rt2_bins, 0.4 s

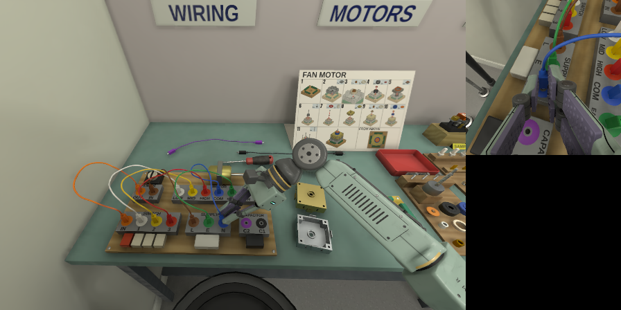R 474 19 68, -24 73 -64, 95 32 0, 10. Base. Camera 238 2 502, 73 2 -69, 2 -100 0

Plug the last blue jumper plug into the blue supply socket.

0 129 126 123 103 119 129 254 128 128 128
